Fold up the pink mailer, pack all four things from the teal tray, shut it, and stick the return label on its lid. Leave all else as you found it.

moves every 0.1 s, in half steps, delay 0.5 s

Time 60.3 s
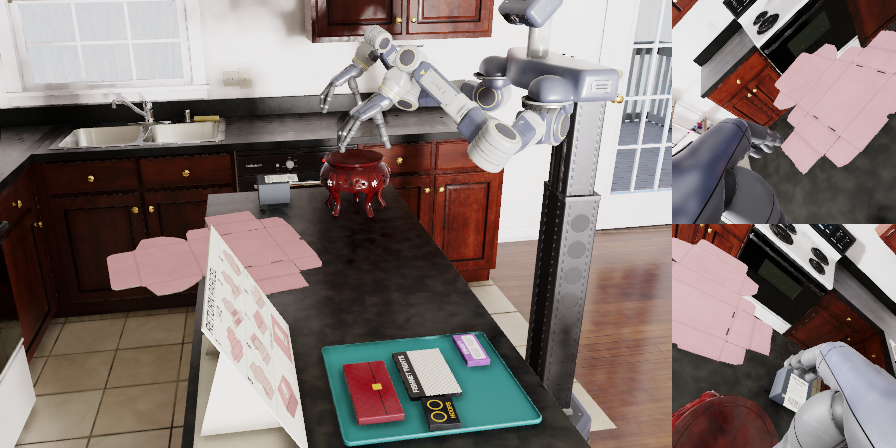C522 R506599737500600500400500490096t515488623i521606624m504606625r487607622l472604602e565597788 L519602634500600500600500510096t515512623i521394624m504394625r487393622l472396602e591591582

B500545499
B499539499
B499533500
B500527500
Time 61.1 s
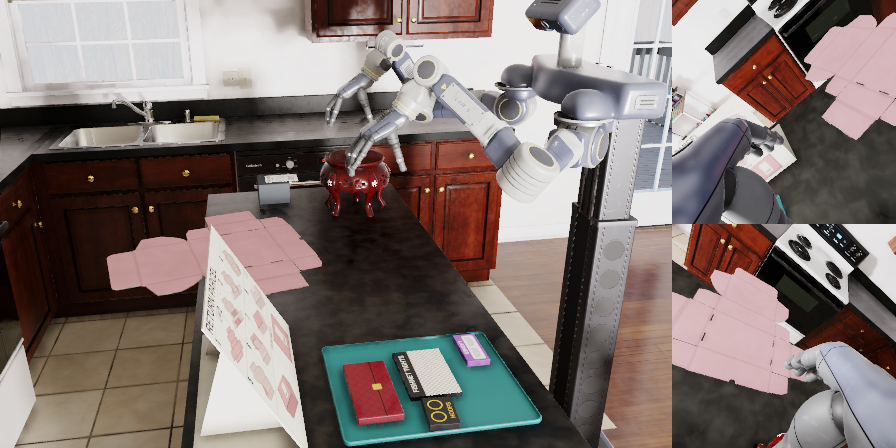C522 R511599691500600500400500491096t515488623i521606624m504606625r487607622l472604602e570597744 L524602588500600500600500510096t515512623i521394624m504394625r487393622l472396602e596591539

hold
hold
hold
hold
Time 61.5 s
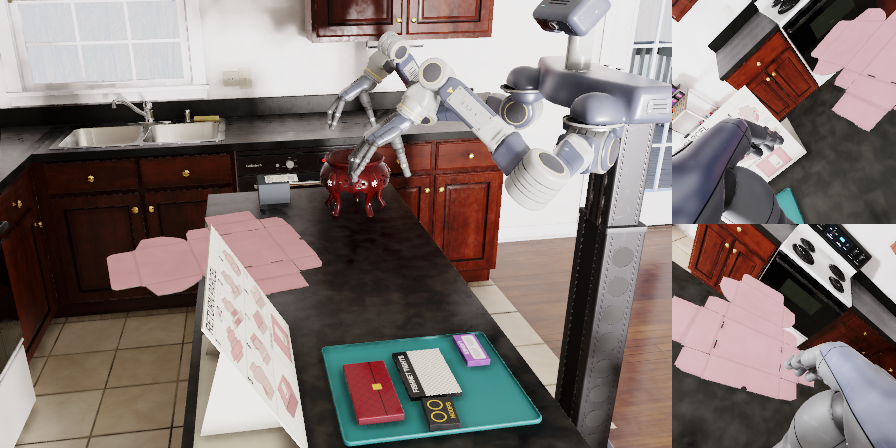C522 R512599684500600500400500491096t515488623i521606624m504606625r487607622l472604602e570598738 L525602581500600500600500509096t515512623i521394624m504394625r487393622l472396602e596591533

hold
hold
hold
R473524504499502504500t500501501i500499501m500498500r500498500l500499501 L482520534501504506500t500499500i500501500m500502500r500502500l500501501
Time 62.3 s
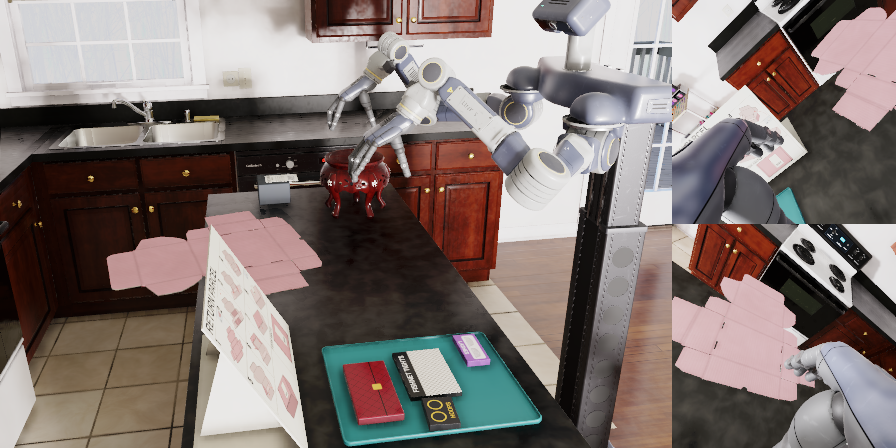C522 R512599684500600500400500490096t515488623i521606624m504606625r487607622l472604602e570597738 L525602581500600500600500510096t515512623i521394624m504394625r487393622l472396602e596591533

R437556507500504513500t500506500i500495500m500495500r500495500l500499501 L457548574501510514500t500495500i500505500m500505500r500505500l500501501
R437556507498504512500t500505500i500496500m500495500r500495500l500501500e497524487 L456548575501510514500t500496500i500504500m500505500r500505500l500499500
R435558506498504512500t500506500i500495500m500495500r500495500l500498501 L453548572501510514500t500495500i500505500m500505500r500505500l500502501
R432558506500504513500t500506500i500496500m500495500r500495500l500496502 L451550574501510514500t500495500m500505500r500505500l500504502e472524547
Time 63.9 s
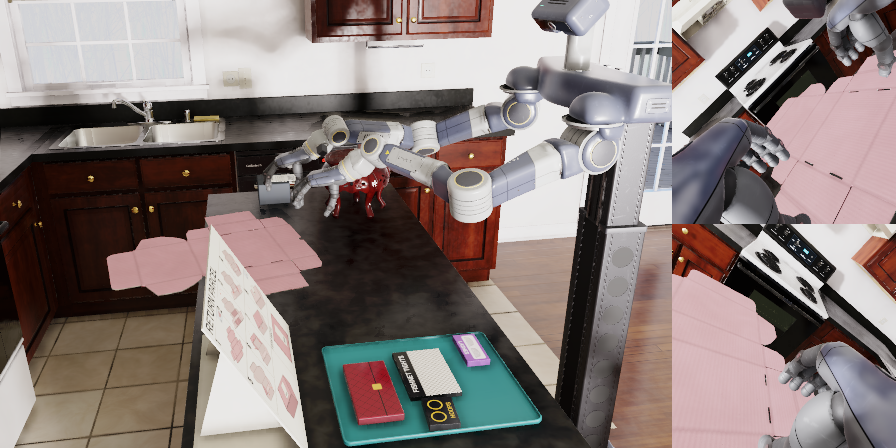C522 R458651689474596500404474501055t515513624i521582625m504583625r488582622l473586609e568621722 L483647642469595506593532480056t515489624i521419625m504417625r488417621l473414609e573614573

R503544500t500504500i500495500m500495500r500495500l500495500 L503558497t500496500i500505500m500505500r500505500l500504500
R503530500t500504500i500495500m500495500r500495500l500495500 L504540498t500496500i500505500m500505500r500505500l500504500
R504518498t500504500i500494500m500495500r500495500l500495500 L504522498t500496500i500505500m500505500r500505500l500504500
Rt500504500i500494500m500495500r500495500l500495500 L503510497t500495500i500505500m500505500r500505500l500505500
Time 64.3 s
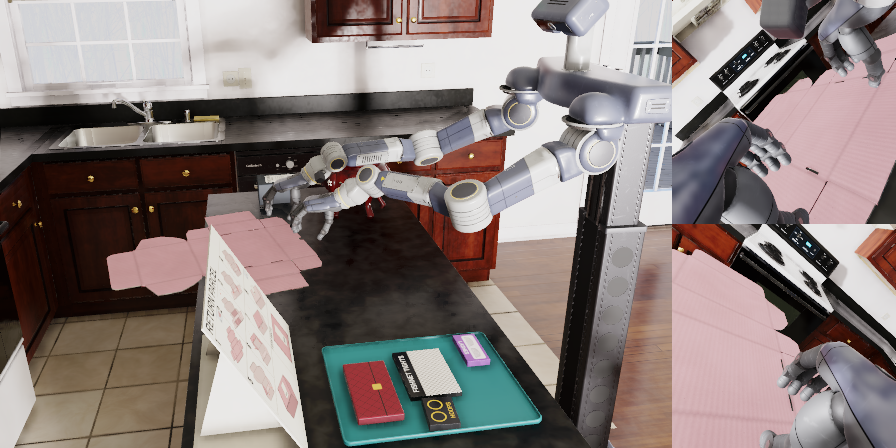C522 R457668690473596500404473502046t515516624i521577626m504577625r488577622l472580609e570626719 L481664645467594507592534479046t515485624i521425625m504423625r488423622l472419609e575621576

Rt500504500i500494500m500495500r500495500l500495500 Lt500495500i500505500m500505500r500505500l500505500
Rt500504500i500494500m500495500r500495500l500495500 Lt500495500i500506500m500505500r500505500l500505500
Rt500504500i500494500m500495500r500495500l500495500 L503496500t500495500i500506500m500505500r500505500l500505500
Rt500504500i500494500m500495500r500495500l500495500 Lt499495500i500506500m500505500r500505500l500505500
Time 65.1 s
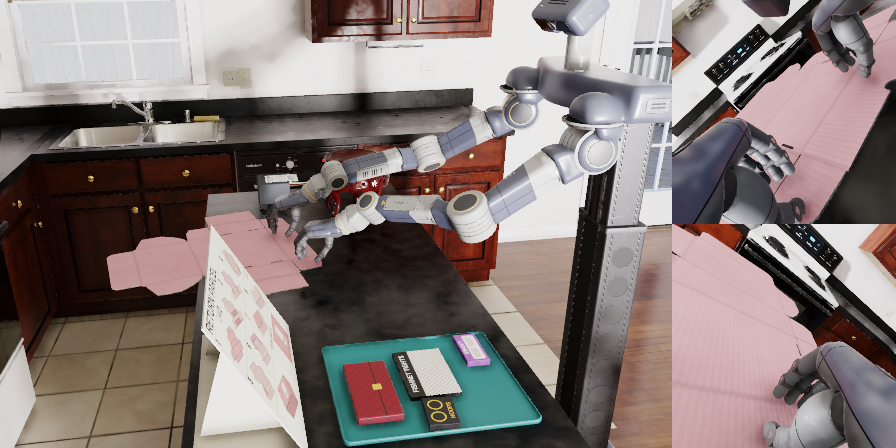C522 R457680690473596500404473502022t515526624i521562626m504564625r488564622l472566609e570629716 L481680645467594507592534479021t516474625i521439626m504436625r488436622l472431609e578627580

Rt499505500m500495500r500495500l501495500 Lt500495500i500503499m500505500r500505500l500506500
Rt500505500m500495500r500496500l501495500 Lt500494500m500505500r500504500l500506500
Rt500505500 Lt500494500
R503502500t500505500 L504502498t500494500l501502500
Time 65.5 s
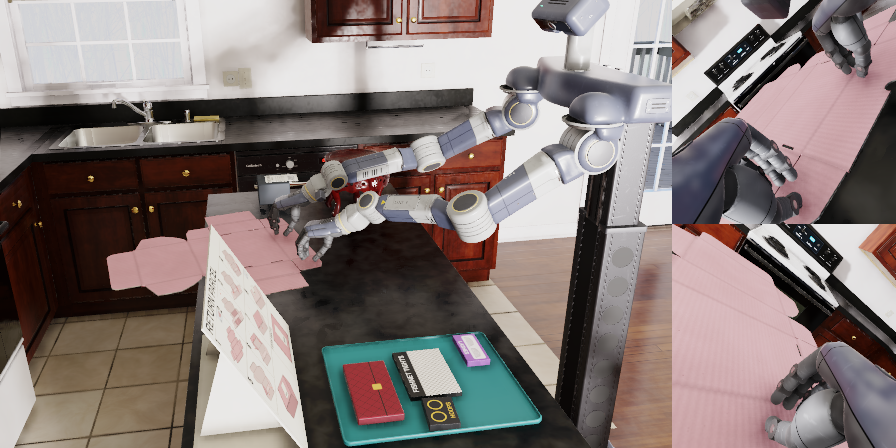C522 R457680689473596500404473502011t516531624i521556626m504558625r488558622l472561609e570629716 L481679645467594507592534479010t515469625i521445626m504442625r488442622l472437609e578627580

R503510500t500503500i500499500 L504510498t500494498i500503499m500501499
R504514498t501509497i500495498m500498499 L504516498t502485494i499509497m500504498
R504514498t502515494i499491496m500496498 L503516500t501493497i500505498m500502499
R504514498t502518492i499489495m500495497 L503516500t501497499i500503499m500501500
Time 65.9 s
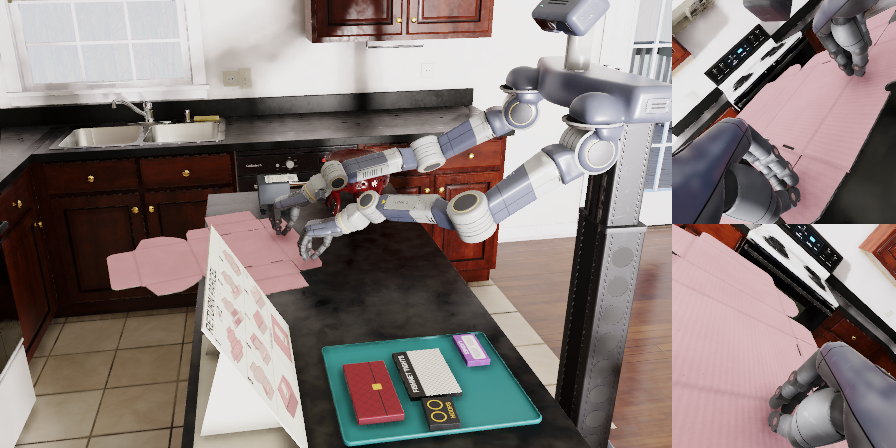C522 R457680689473596500404473502000t515538625i521551626m504551626r488552622l473554609e570629716 L481679645467594507592534479000t515462625i521449625m504449626r488448622l472446610e578627579

R506518499t504530484i498482491m501492495 L503518500
R509516495500498500500 L508520494t502486495i499510497m500503498
R513512485501496498500t505526485 L514518483500500497500t504476488i498516493m500507496
R522510471500494497500 L523514472498500496500t504474485i498520491m501509495
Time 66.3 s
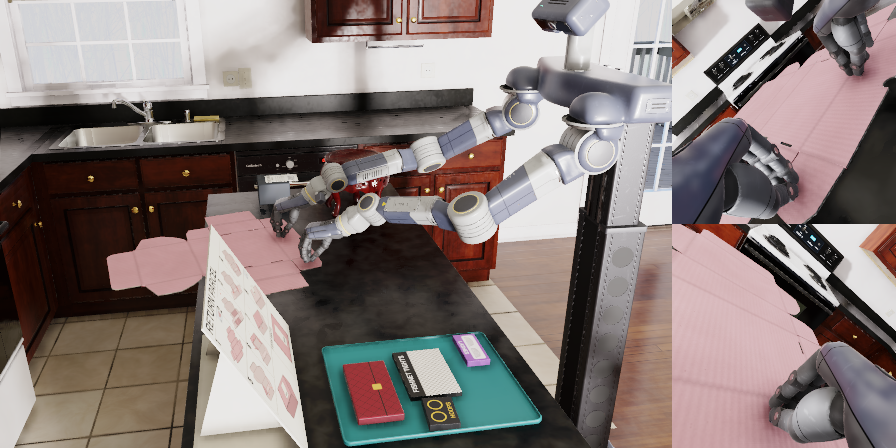C522 R457682689473596500404473502000t515542624i521551626m504550625r488551622l473553609e570629715 L482682645467594507592534480000t515458624i521449626m504451625r488449622l473447610e578629580

R533510460500492497500 L533510460t502485493i497513494m501506497
R540510455501492496500t505525486 L541510454t505481491i497512494m501508496
R544510451501494496500 L545510449499498494500t506476487i498517492m501511495
R545510449498494496500 L545510449i496516492m501511495
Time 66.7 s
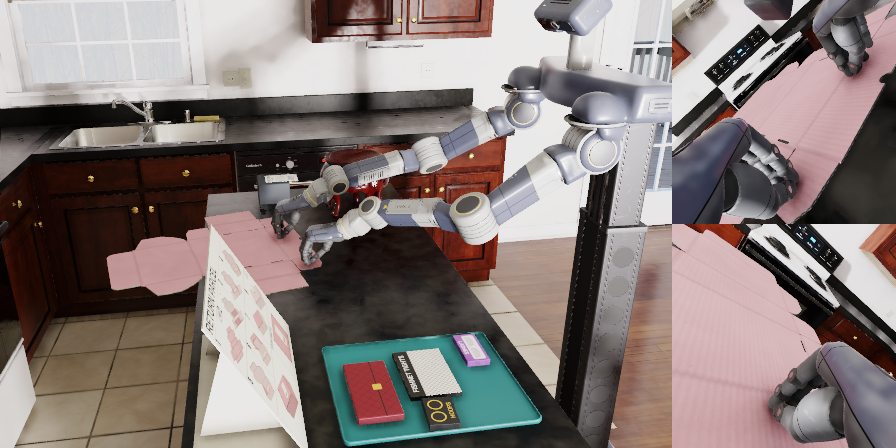C522 R458683689472596500404472501000t514547622i522551626m505550625r488551622l473553609e571630715 L483683644466594508591535479000t515453622i522447627m504450625r488449622l473447610e579630579

R544510451498492496500 L545510449i495513493
R542510452501492496500 L542510452t505479487i497514492
R540510455501494496500 L540510455498498496500
R536510460499494494500 L536510460499498494500t504482489i498511494m500511495
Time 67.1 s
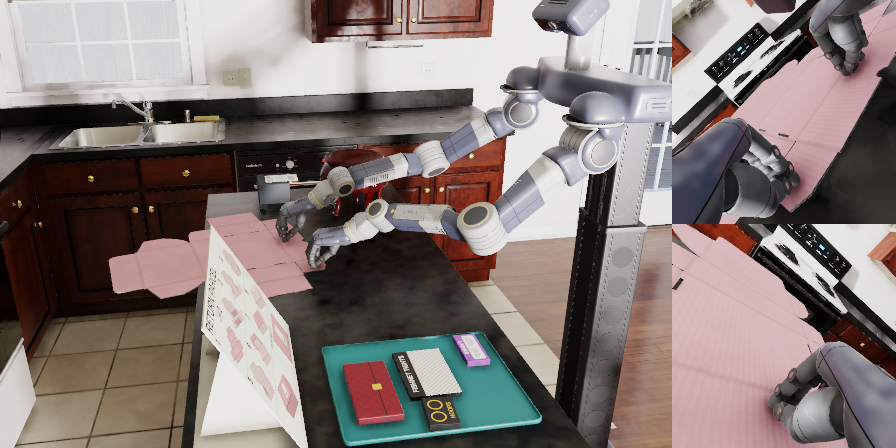C522 R464683681473596499404473495000t515547622i522551626m505550624r488551622l473553609e574635717 L489683637467594507592534479000t514449621i524453624m504448625r488449622l473447610e585634568

R531510466499492494500i497481491 L530510467499500494500t502490494i499507497m500508496
R522510477500494497500 L522510477t502498498i501503499m500505498
R512510489 Lt502506501i503498501m501503499
Lt500508501i500498501m501502500
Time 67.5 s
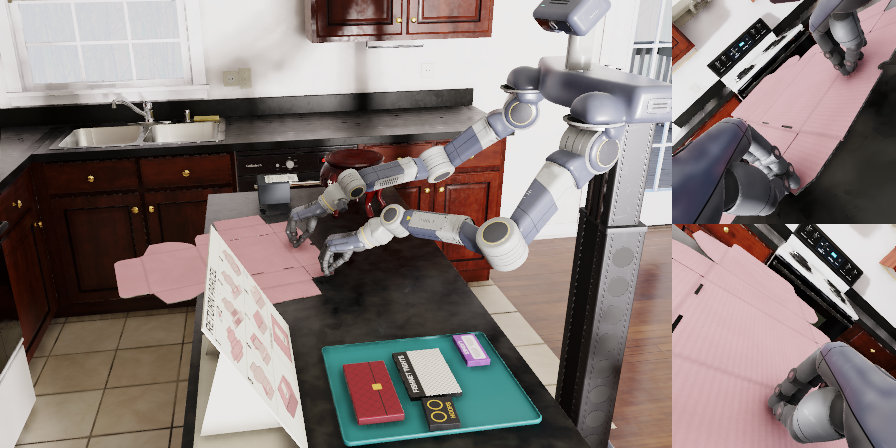C522 R472683671474597498404474490000t515547622i522551626m505550624r488551622l473553609e578639717 L498683627468594507592533479000t514448621i522454624m504447626r488449622l473447610e594638559

Li500498501
Lt500506501i501498501
R498500499 L496500499t499505501m500501500
R487482503500502500500 L484482500498500499500i501497501
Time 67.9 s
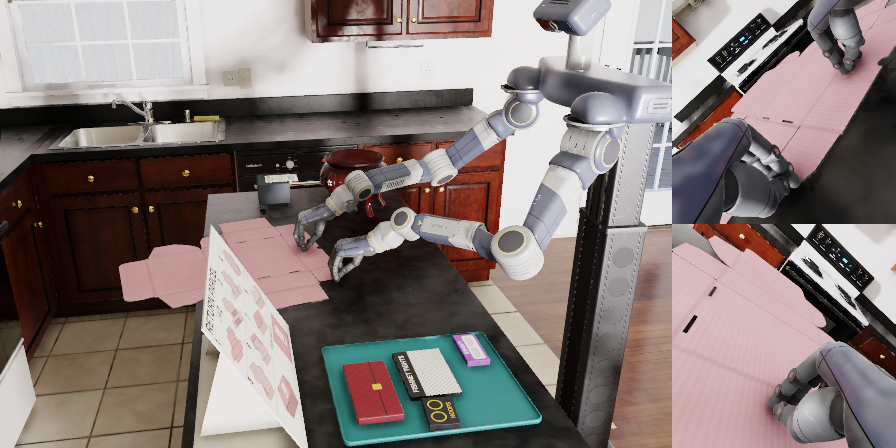C522 R477683665475597497404475486000t515547622i522551626m505550624r488551622l473553609e579640717 L503683621469595507593531480000t513449620i523452624m503448626r488449622l473447610e598639555

R461474512499506507500 L461474504500500503500
R430480525498510512500 L432480506502502507500i501496501e454468524
R423496527497510513500 L415492508501502508500i502496502e445462538
R437510523498508512500 L406496507502502510500t498504501e444462552
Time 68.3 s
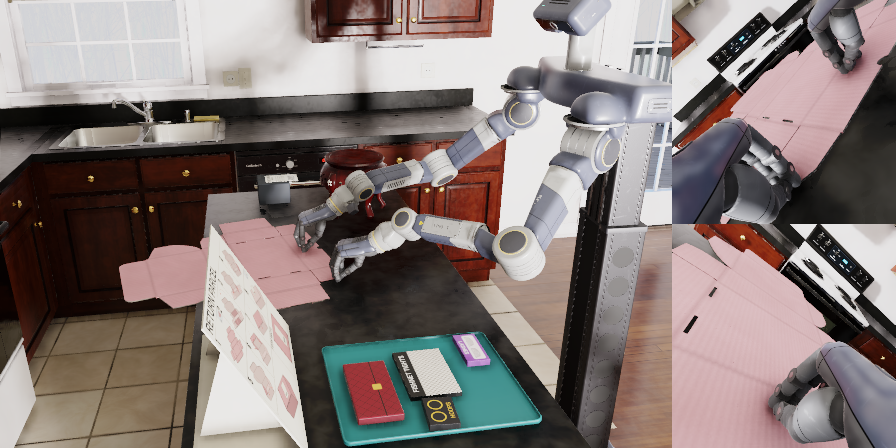C522 R477683665476597497404476486000t515547622i522551626m505550624r488551622l473553609e579640716 L503683621470595507593531480000t513453620i523452625m503449626r488449622l473447610e597639555

R462516515501506508500 L415502508502502510500
R485516506 L436510504501502508500i499501500
R499514502500500503500t504522488i497483492m499492496 L463514503501502506500i498502500
R504506501t502514493i498488495m499495498 L487516500
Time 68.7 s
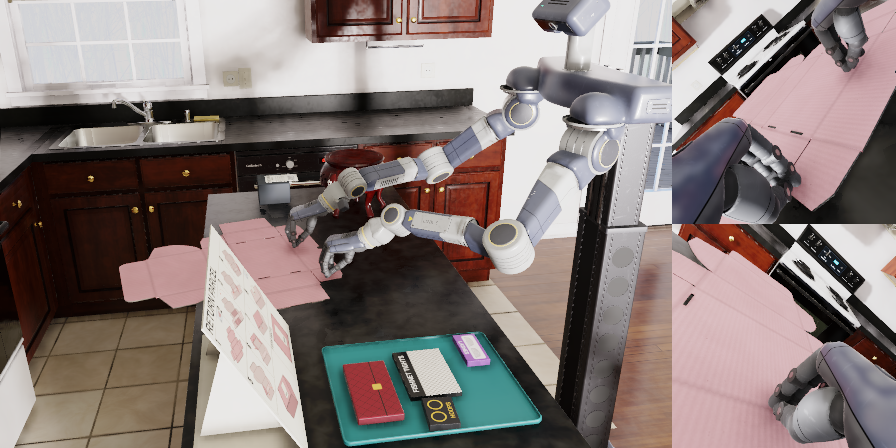C522 R465680668471596497405471492000t515547622i522551626m506550625r488551622l473553609e573635712 L491680622468594508592533479000t513454620i524450625m503450625r488449622l473447610e588632559

Rt504523487i497483492m499493496 L500514497i498502499
Rt504524486i496483492
Rt505524487i498481491m501492496 L503506500
hold
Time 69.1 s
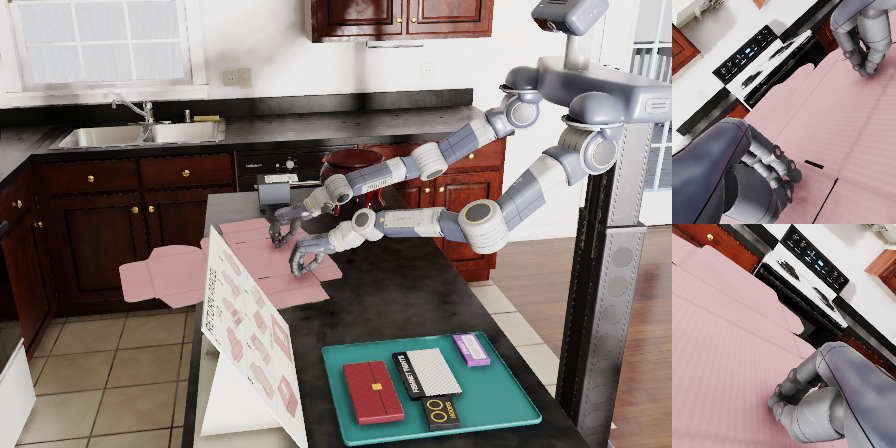C522 R457683671466594498406466495000t515547622i522551626m505549624r488551622l473553609e570632707 L474682623463592509590538478000t513456620i524449626m503450626r488449622l473447610e580627570

hold
L503508500i500502500
R504510501 L504512501
R504512501t504516492i499486494m502495498 L506514499t500495499i499505498m500501499
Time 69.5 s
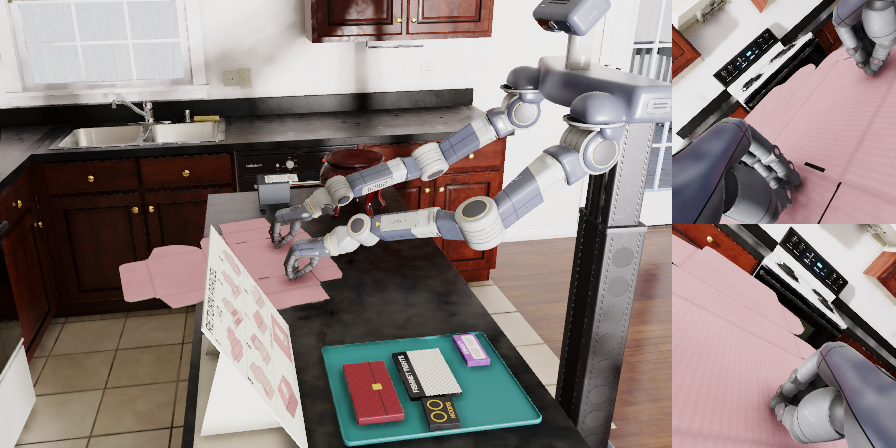C522 R457683671465594498406465495000t512548621i520552626m502549624r488551622l473553609e570632707 L473683623462592509589539478000t512457620i522450625m503450625r488449622l473447610e580628571

R504514501t503508496i499491496m501497499 L506516499t502483494i498511496m501505498
R511514496500498497500t501499499i498497499m501499500 L509516495t504473487i497516492m501508496
R522514487500496497500t500494502i497503502m500500501 L522516487t505474487i497516492m501509496
R533514476501494496500t501494502 L533518476499498494500
R544516469499494494500t501495501i500501500 L544516463t506478489
R552516465499492494500m500498500 L552516460499498494500
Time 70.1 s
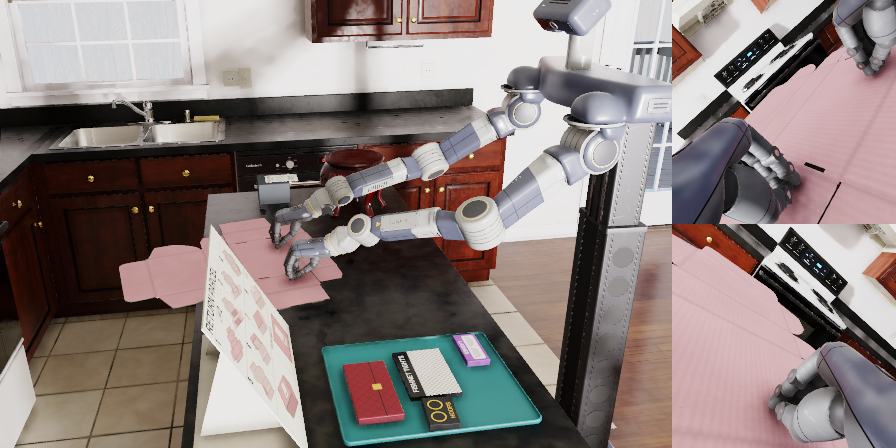C522 R457683671465594498407465495000t514550621i525547624m503550624r488551622l473553609e570632707 L473683623461592509589540478000t512455620i522451625m503450625r488449622l473447610e580628571

R559516461499492494500t502502499i500499499m501495498 L559516458
R563516462499494494500t504515494i499493497m501492497 L563518459498498493500t507478488
R566516461501494493500t506525487i498488493m501489494 L565518460t506485492i500510495m503510495
R570516462501492493500t507524488i498488494m501489495 L569518461t504493497i501506498m503508497
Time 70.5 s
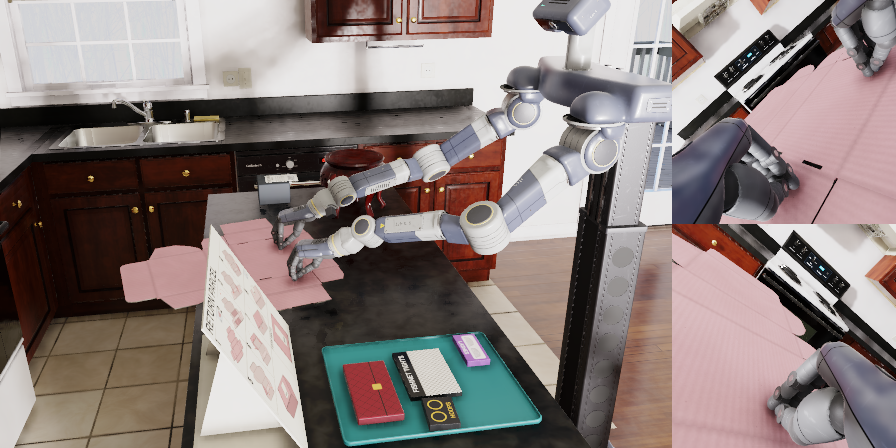C522 R461683669465594497407465492000t512547621i522549625m503552626r488551622l473553609e572635709 L476683622461592509589540478000t511450619i520453624m501446626r488449622l473447610e583630567

R573516465499492494500i499489494 L573518462498498493500t503502500i501501500m503506498
R575516469501492496500t508521489 L575516463499498492500t501507502i499498501m502505499
R577516470501492493500t509522489i500488494m504488495 L574518468i499499500
R577516470501494493500i501489494 L570518470499498492500i500499500
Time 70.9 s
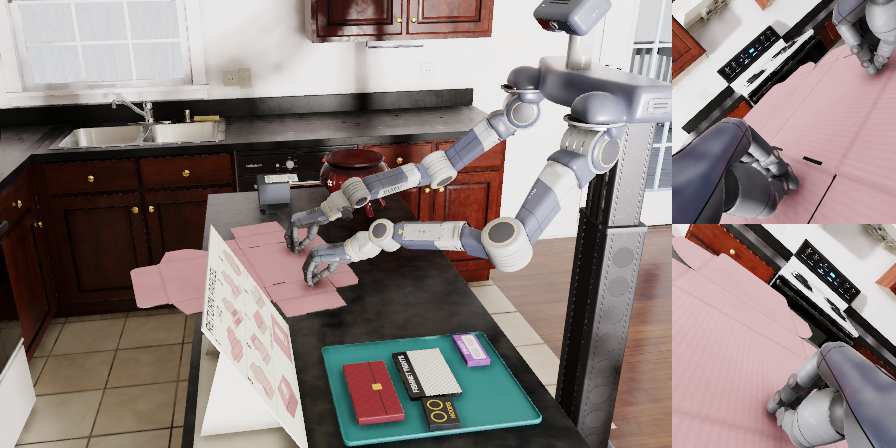C522 R474683660467594495407467487000t511547620i522545624m503553626r488551622l473553609e580643712 L489683612463592509590538478000t511449620i520453624m501446626r488449622l473447610e596637554

R578518472501494493500t507514493i502493496m503489495 L566518471
R579518474501492493500t504506497i501498499m502491496 L560518472
R577516476501492493500t502497501i500503502m501493498 L554516472t503491496i500503499m500509496
R573516478501492493500t500491503i499506503m502495499 L547516474499498492500t505480490i499510495m501513494
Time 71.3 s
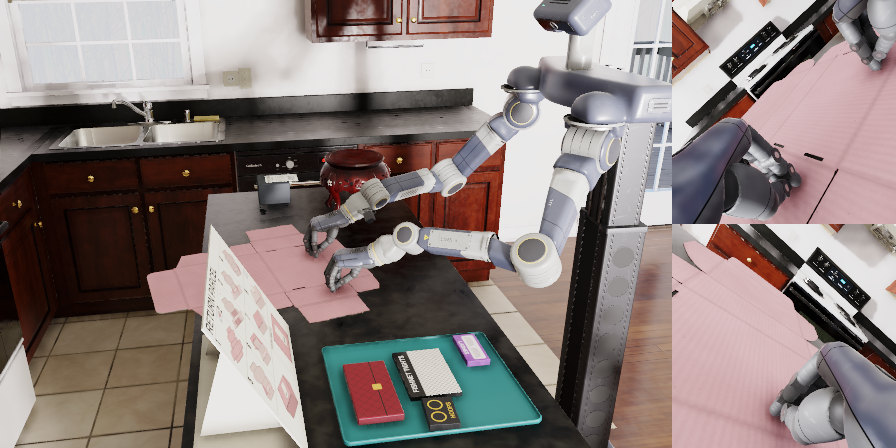C522 R488683653468595494407468481000t509550619i518544623m501554626r488551622l473553609e588650714 L504683605464593508590537479000t512452621i522451625m504445627r488449622l473447610e611642546

R568516481501492493500 L541516479t506475486i498513493m501514493
R560516485501492493500 L535516483499498492500t506477488i496509495
R551516488501492493500 L531514487t505479489m501514494
R537516489501494493500t501495501i501503501 L520514491i500509495
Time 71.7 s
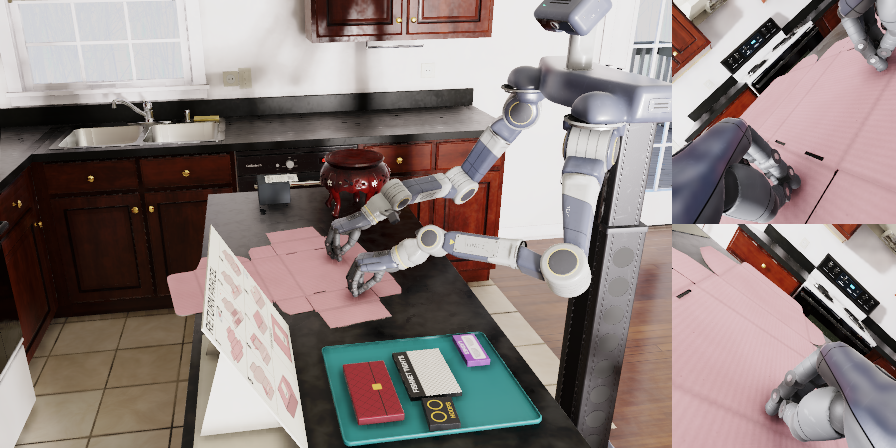C522 R504683648470595493408469476000t513552619i524544623m503554626r488551622l473553609e598656714 L517683598465593507591536479000t511454621i522453624m504445627r488449622l473447610e624644542

R521516494t501495501 L511514496499500494500
Lt509480490
Rt501495501i501503501m500494498 Lt507487494i501505498m500514494
Lt505495497i501501500m500512495
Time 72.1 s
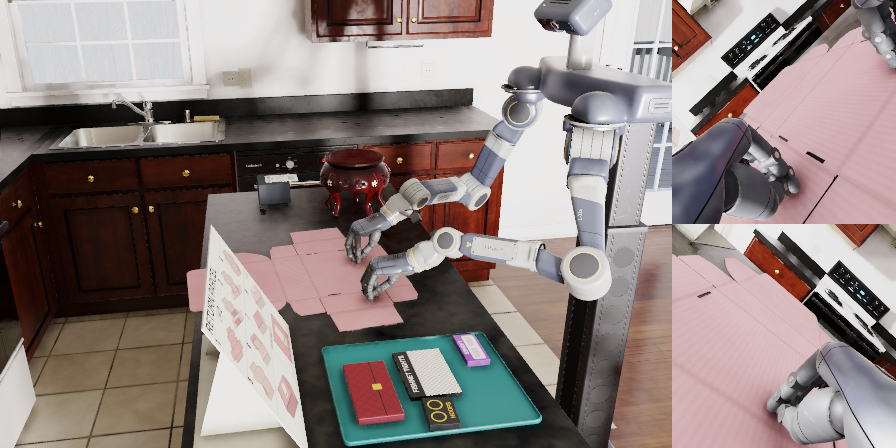C522 R516683645472596492409471472000t512548620i522547624m504554626r488551622l473553609e605659714 L524683595467594507592534480000t510449619i519458622m503444626r488449622l473447610e629644540

R518514494499498494500t501495502 L513514497t503503501i501497502m500509497
R533512491501494493500t501495502i502504502 L520512491t502508502i500494502m500508497
R548512486501492493500m501494498 L531510487499498494500
R561512483502494494500t501497501 L541512482t502505502
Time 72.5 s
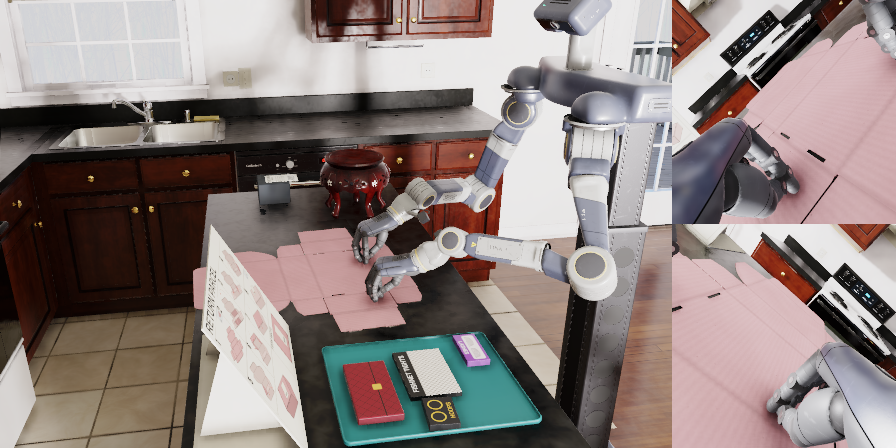C522 R519683644473596492409472469000t512548620i522546624m504555627r488551622l473553609e608660714 L526683593468594506592533480000t511447619i520458622m505443628r488449622l473447610e631644539

R569512482502494494500t501504499i500499500m501494498 L545512480499498494500
R578512482499492494500t502516493i498491497m501491496 L551512480
R582514483499492494500t504527487i496484493m501489495 L552512481501498493500i502496502
R583512481502492494500t505525487 L554512482t502503501
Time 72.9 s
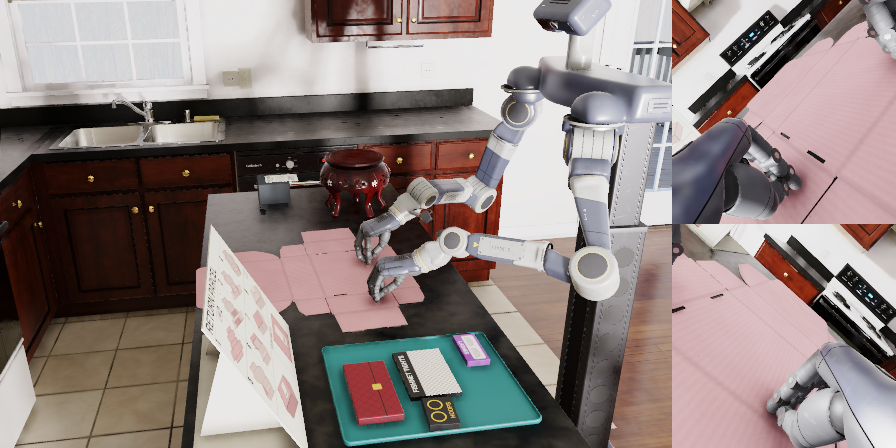C522 R523683643474596491410473467000t511545621i524548625m503554626r488551622l473553609e611662713 L529683592468595506592533480000t511451620i522455624m504444627r488449622l473447610e634643538

R581510481502494494500t505522488i499487493 L554514485498500493500t501504501
R581512481502494494500i503487494 L554514488498500493500t501504501i501496501
R580512486502492494500t509522489m502487494 L552514491
R573514491502492494500i502488494 L546514494501498493500i501497501
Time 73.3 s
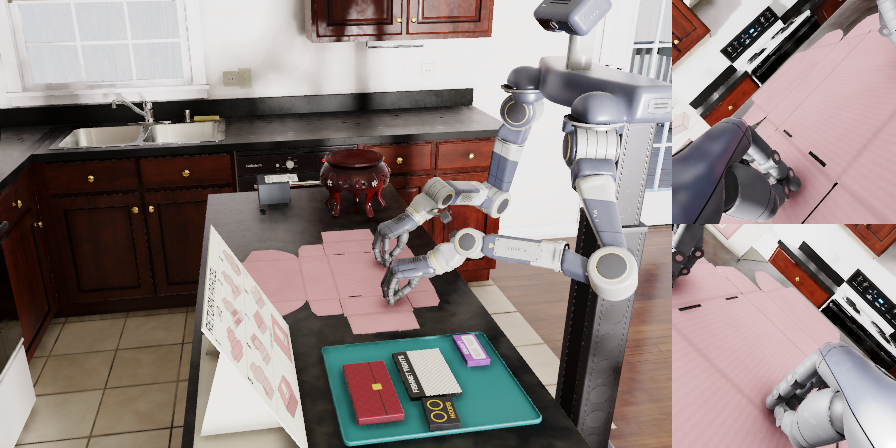C522 R538683639476597490411474462000t512548620i524546624m504553625r488551622l473553609e629666706 L538683589469595506593531481000t511452620i522455624m504445626r488449622l473447610e644642536

R560514493502492494500t508519491i503489495m501488495 L541514498
R552512494501492493500t506511495i504494498m500490496 L534514500
R538514495501494493500t505503499i505499500m500493498 L524514499499498494500
R521514497t504494502i505503501m501495499
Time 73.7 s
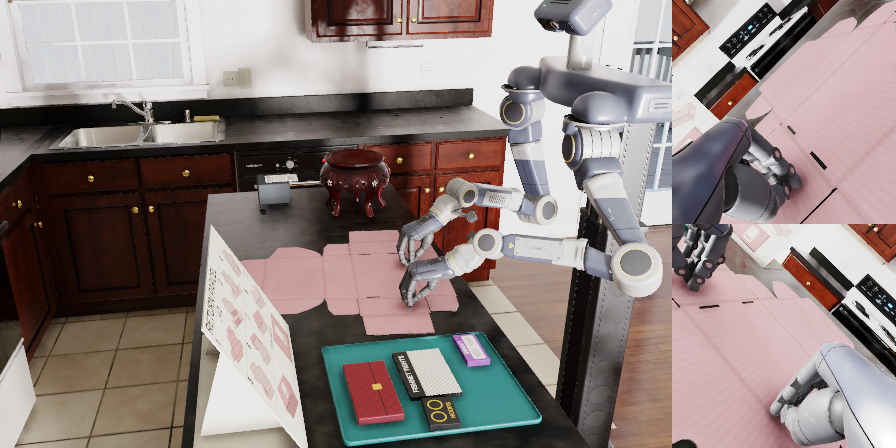C522 R552683636478597490412476459000t509549619i518545623m503554626r488551622l473553609e651664687 L548683586471596505594530481000t511453620i523454624m503445626r488449622l473447610e652640535

Rt502493502
Lt500501501i499501500
Lm501505499
R507512498i501505502 L504512501
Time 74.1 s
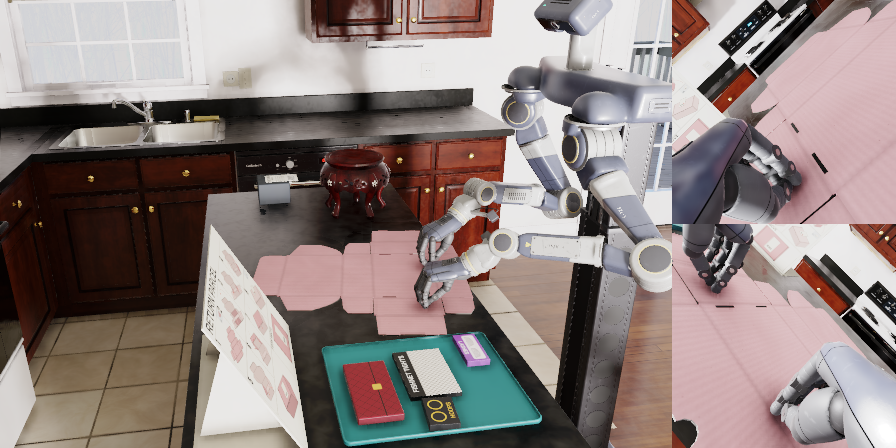C522 R565683634480597490414477454000t509550620i518546624m502555627r488551622l473553609e665658684 L556683585472596505594528482000t512454621i524451625m503446626r488449622l473447610e660637535

R507510501 L500510503t502496499i499504499m501507498
R507510504 L496510507501500496500t503484493i498510496m501510496
R506510505 L493510512t505473486i497515492m501512494
R505510507t502510496i500494498m502491496 L491510514t505474486
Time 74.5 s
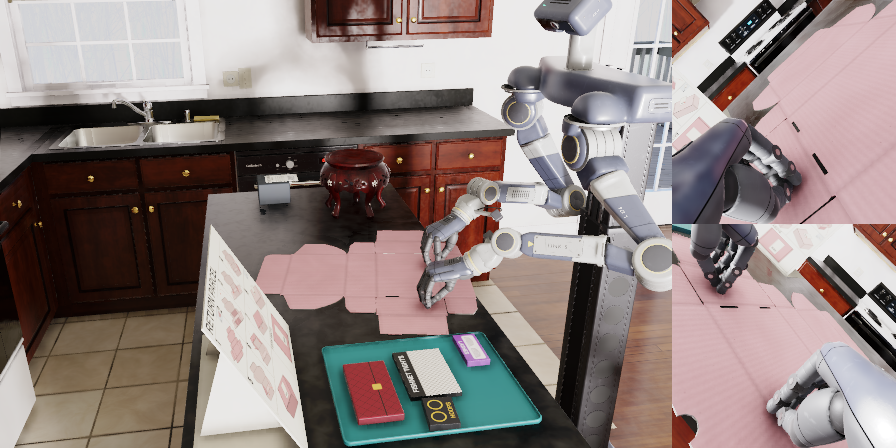C522 R567683634480597490415477453000t510545621i522545624m502555627r488551622l473553609e667657684 L557683585472596505594528482000t512454621i524451625m503446626r488449622l473447610e661637535

R505510507t504522489i499487495m502489495 L491510514
R503510505t504524488i497486494m501490495 L491510511t507476487i501513494
R502510504t502513494i497496498m501492497 Lm500512495
Rt501503498i500501500m501494498
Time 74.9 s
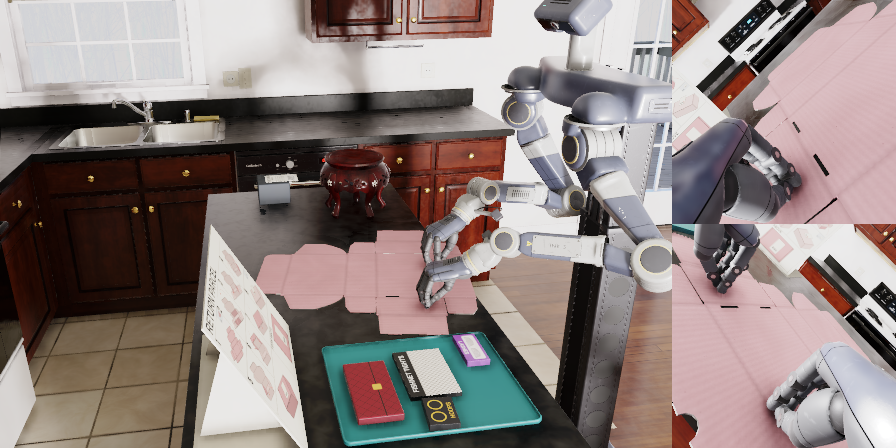C522 R567683634480598490415478453000t512543621i523550626m503555627r488551622l473553609e667657684 L556683585473596504595527482000t512453621i523454624m504448625r488449622l473447610e659638535

Rt502495501i504505502m501497499 Lt508480490i502511495m500511496
Rt500495501i502506502m500497499 Lt507487494i503506497m501508497
R497494510 L497496500500502497500t506495498i504501500m501505499
R488464524501500496500t500496501 L493470502498508496500t504504501i505496502m501502501
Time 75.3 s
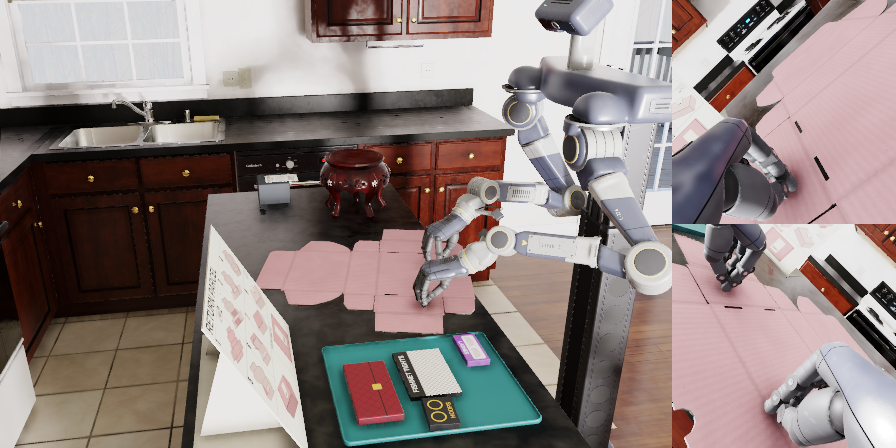C522 R568683635481598490415478453000t513549620i523544623m504553626r488551622l473553609e667657684 L554683587474596504595527482000t510451620i518454623m505447625r488449622l473447610e657639536

R477442540501500496500i502505502 L489450507497516495500t502505501m500502500
R470448561502500494500 L487452510496522492500
R464458574504498493500 L485462511496526492500
R460462579505498491500m500499500 L483468512496528492500i501497501
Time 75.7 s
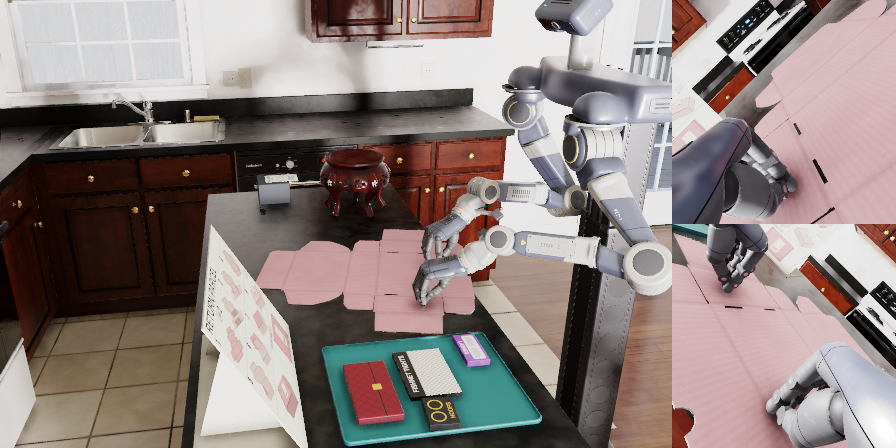C522 R568683635481598490415479452000t512546620i523545624m504553626r488551622l473553609e667658685 L554683587474596505595527482000t511451621i520455624m503447626r488449622l473447610e656639535

R460466579505500491500m500499500 L480472512496530492500
R461470575504500493500i499499500 L480472512496532492500
R470476561502500494500 L483472512496530492500
R481482541503500497500t499499500i498499499 L485474508496526492500
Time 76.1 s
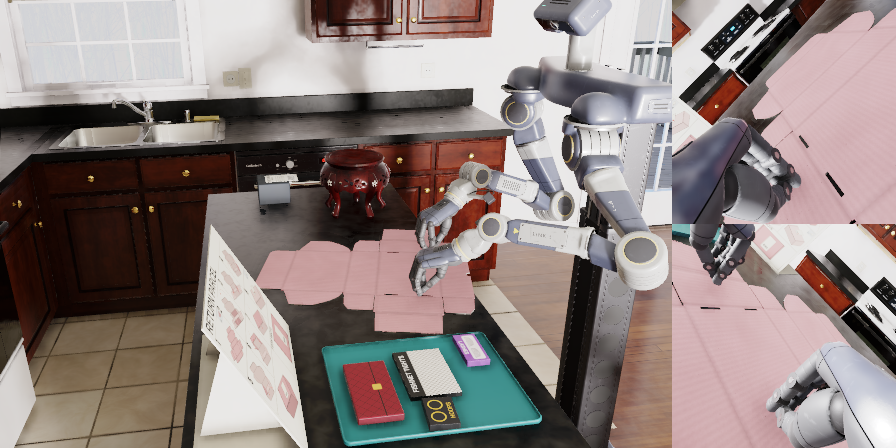C522 R562673646485599491414483452000t512544620i524549625m504551626r488551622l473553609e653664689 L551674588480598506593521469000t512454621i523453625m503447627r488449622l473447610e643624524

R491490524m500499499 L489480507498520493500m501502499
Ri499499500 L493486505498514496500
Rt499500501 L497492503500508497500
hold
